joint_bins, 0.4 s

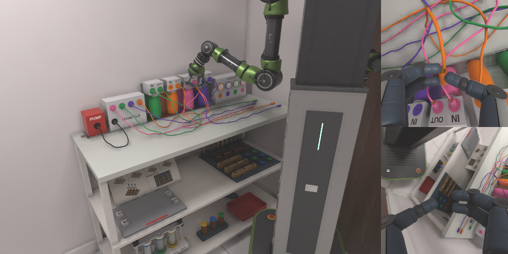R joints -19 -43 140 0 -99 -81, 168 -96 150, -13 63 -77, -11 76 64, 22, tips 0 -20 129, 12 19 131, -12 19 130. L joints 71 -7 123 -18 -79 -134, 203 602 182, 22 9 -97, -42 91 -1, 5, tips 0 9 127, 12 -13 131, -12 -14 131. Torso joints 758. Base. Camera -1202 175 591, 87 29 -40, 30 -95 -4

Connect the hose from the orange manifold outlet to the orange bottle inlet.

128 128 128 128 128 128 44 128 128 128 128 128 128 128 128 128 144 164 87 107 121 156 0 128 128 128 128 128 128 128 128 128 128 128 128 128
